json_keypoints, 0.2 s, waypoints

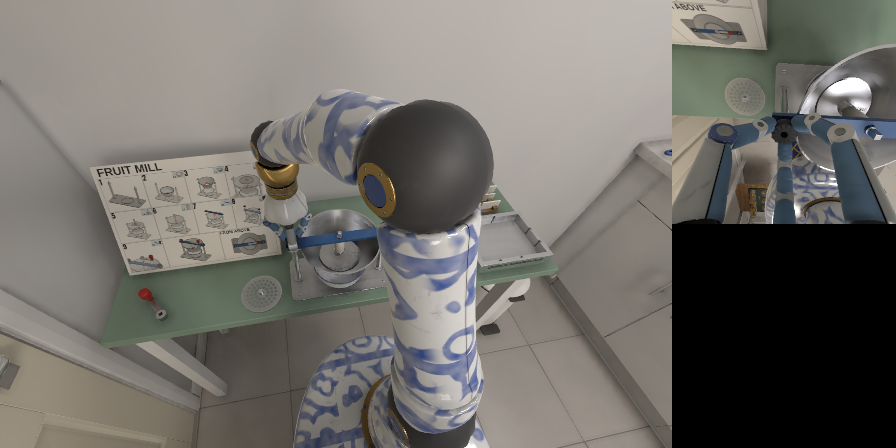R 440 159 1007, -1 0 -100, -46 -89 0, 23, tips 0 -19 146, 17 8 146, -17 11 145. Base. Head -11 50. Camera 16 137 1548, 63 -12 -77, -19 -98 0
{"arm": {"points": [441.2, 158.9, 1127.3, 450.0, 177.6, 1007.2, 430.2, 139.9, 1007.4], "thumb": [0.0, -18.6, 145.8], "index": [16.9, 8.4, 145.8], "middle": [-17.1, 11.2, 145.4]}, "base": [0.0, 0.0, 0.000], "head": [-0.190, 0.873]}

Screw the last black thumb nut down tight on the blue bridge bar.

{"arm": {"points": [439.2, 159.1, 1128.1, 447.8, 169.7, 1008.1, 428.5, 149.2, 1008.2], "thumb": [0.0, -13.1, 143.3], "index": [9.0, 4.9, 141.8], "middle": [-10.5, 6.2, 141.9]}, "base": [0.0, 0.1, 0.000]}
